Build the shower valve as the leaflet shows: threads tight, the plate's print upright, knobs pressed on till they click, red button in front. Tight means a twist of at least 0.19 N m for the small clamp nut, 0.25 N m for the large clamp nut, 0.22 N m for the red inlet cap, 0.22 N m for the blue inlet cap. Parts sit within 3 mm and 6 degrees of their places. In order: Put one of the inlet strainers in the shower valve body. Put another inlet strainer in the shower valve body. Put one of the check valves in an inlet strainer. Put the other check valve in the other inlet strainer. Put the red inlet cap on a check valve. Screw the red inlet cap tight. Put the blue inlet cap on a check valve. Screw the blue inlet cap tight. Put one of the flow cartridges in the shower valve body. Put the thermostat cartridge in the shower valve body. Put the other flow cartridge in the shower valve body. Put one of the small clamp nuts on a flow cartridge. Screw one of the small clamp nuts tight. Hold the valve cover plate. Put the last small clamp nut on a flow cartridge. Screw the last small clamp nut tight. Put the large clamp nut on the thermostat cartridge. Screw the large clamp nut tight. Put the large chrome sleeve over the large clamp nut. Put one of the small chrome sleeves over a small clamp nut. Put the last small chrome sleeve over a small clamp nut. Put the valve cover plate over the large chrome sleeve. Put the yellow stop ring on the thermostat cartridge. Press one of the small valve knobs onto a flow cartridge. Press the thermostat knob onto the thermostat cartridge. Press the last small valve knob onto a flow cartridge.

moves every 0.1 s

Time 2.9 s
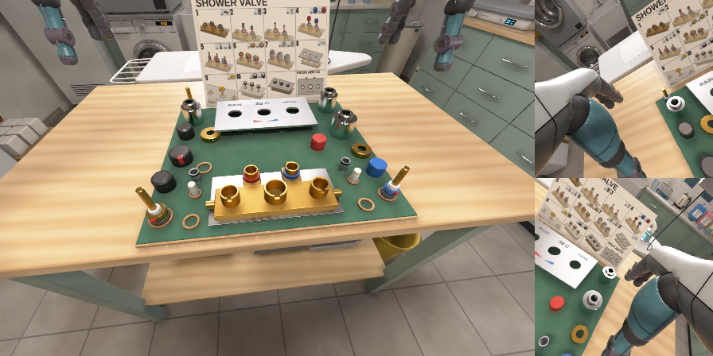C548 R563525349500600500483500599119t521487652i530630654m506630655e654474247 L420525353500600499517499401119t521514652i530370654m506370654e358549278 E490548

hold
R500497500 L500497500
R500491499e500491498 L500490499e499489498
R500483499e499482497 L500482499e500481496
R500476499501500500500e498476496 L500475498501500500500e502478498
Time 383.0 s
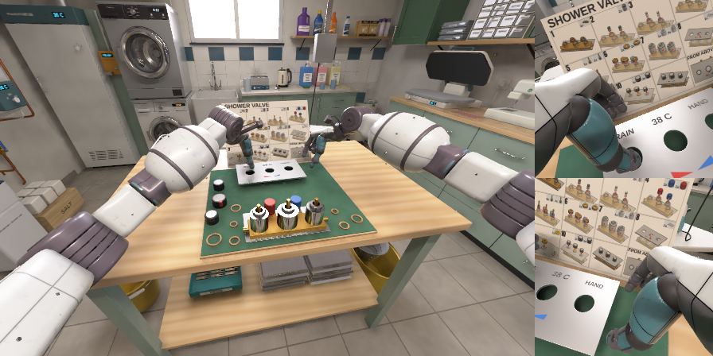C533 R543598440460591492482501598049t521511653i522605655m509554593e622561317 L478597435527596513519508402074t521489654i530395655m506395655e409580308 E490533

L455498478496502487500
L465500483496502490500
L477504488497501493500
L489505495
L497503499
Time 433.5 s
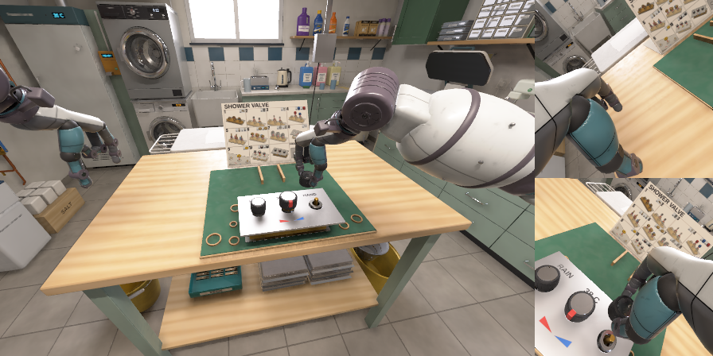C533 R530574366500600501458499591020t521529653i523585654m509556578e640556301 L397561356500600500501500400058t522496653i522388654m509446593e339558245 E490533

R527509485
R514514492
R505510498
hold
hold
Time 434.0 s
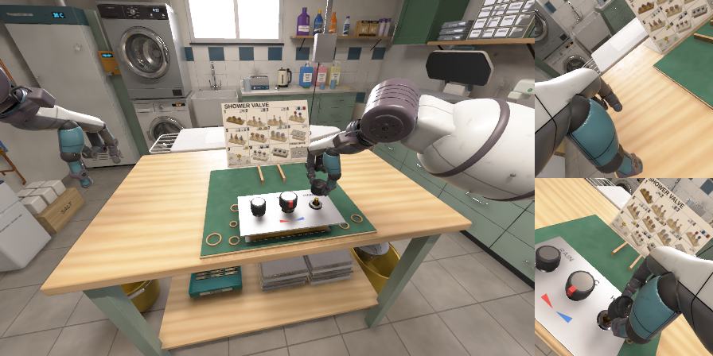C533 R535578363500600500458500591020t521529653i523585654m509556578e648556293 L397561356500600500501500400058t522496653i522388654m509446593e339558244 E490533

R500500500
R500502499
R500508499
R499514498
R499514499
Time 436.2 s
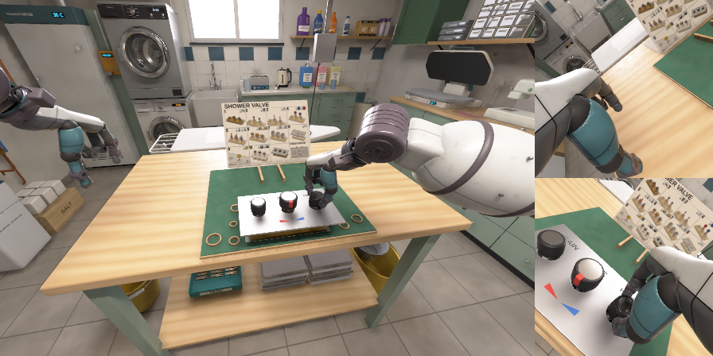C533 R535588362500600500458501591020t521530652i522586654m509556578e649560291 L397561356500600500501500400058t522496653i522388654m509446593e339558245 E490533

hold
hold
R500500499
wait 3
Rt502513497i502486497
Rt500502500i500498500
Rt500499500i500501500
hold
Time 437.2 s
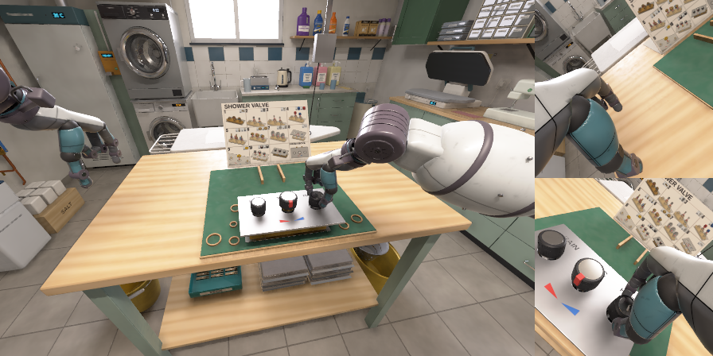C533 R535588362500600500458500591022t521530653i522588655m509556578e649560291 L397561356500600500501500400058t522496653i522388654m509446593e339558245 E490533

Rt500499500i500500499
Rt500499500
Rt500496500i499503500
Rt500491500i499507500m500499506
Rt500492500i499508500m500498509
Ri500504500m500498509
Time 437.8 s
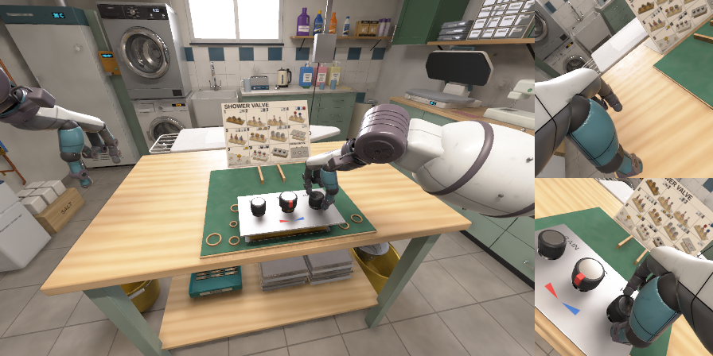C533 R535588362500600500458500591033t521521653i521596654m509554585e649560291 L397561356500600500501500400058t522496653i522388654m509446593e339558245 E490533

Rm499500508
Rm499501506
R500496501
R500486500t501500501
R505480501
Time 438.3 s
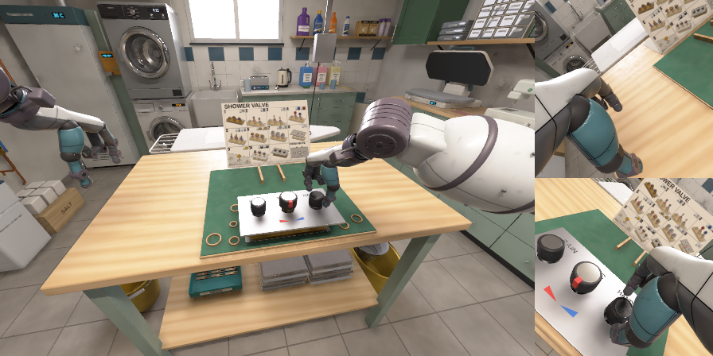C533 R535584362500600500458500591035t521520653i522596654m508554592e648559291 L397561356500600500501500400058t522496653i522388654m509446593e339558245 E490533

R515482506500499500500
R528487511500497500500
R540490516500496500500
R548492519500496500500
R550492520500495500500m500500501
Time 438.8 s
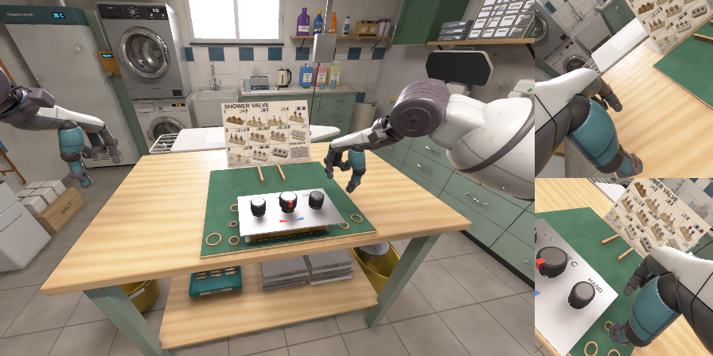C533 R554578370500600500452500588034t522520653i522596654m508554592e655555283 L397561356500600500501500400058t522496653i522388654m509446593e339558245 E490533

R550491520500495500500e516488475
R550491520500496500500
R549491519501496500500
R547493518500496500500
R542493517500496499500
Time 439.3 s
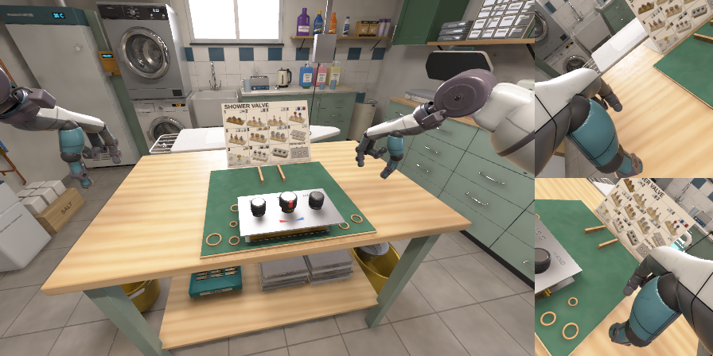C533 R581573380500600500445500583034t522520653i522596654m508554593e662550272 L397561356500600500501500400058t522496653i522388654m509446593e339558245 E490533

R532495513
R520497508500499500500
R508498503500499500500
hold
hold
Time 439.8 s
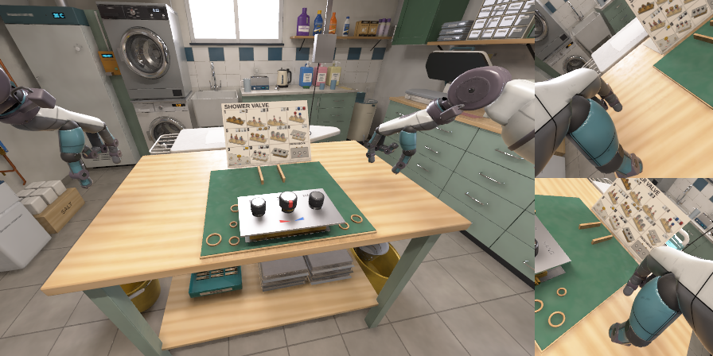C533 R588572383500600500443500582034t522520653i522596654m508554593e662550271 L397561356500600500501500400058t522496653i522388654m509446593e339558245 E490533

R500500500
hold
hold
hold
hold
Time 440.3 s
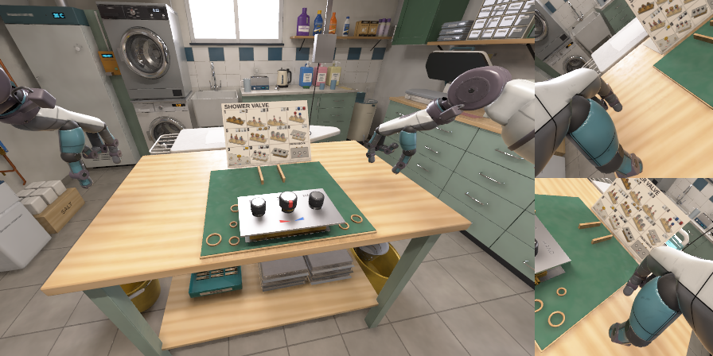C533 R588572383500600500443500582034t522520653i522596654m508554593e662550271 L397561356500600500501500400058t522496653i522388654m509446593e339558245 E490533

hold
hold
hold
hold
hold
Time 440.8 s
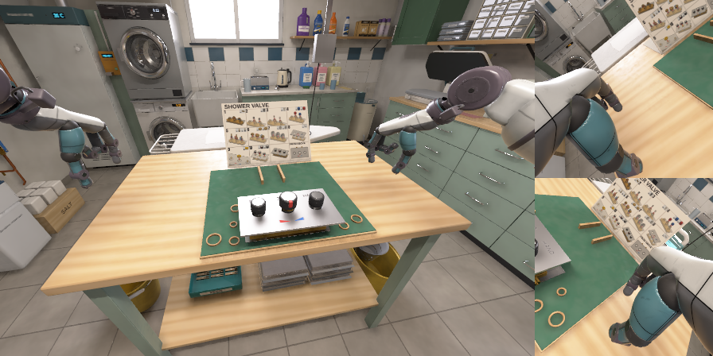C533 R588572383500600500443500582034t522520653i522596654m508554593e662550271 L397561356500600500501500400058t522496653i522388654m509446593e339558245 E490533

done
